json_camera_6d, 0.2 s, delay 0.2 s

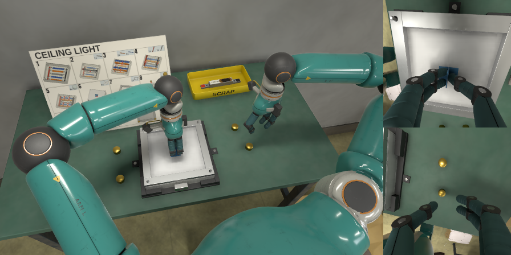R 210 -5 784, 0 59 81, 85 -43 31, 35, tips 0 -27 146, 12 25 147, -12 25 147. L -53 64 786, 2 67 75, -21 -73 65, 0, tips 0 10 145, 12 -7 146, -12 -8 146. Base. Camera 738, 1 -59 -81
{"right": {"position": [0.210, -0.005, 0.784], "rotation": [-0.531, -0.686, 0.498, 0.847, -0.429, 0.312], "gripper": 0.035, "thumb": [0.000, -0.027, 0.146], "index": [0.012, 0.025, 0.147], "middle": [-0.012, 0.025, 0.147]}, "left": {"position": [-0.053, 0.064, 0.786], "rotation": [-0.978, 0.166, -0.126, -0.208, -0.728, 0.654], "gripper": 0.000, "thumb": [0.000, 0.010, 0.145], "index": [0.012, -0.007, 0.146], "middle": [-0.012, -0.008, 0.146]}, "base": [0.000, 0.000, 0.000]}

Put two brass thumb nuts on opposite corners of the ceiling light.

{"right": {"position": [0.210, -0.005, 0.784], "rotation": [-0.531, -0.686, 0.498, 0.847, -0.429, 0.312], "gripper": 0.035, "thumb": [0.000, -0.027, 0.146], "index": [0.012, 0.025, 0.147], "middle": [-0.012, 0.026, 0.147]}, "left": {"position": [-0.053, 0.064, 0.787], "rotation": [-0.978, 0.166, -0.127, -0.208, -0.728, 0.654], "gripper": 0.013, "thumb": [0.000, 0.016, 0.145], "index": [0.012, -0.015, 0.146], "middle": [-0.012, -0.014, 0.146]}, "base": [0.000, 0.000, 0.000]}
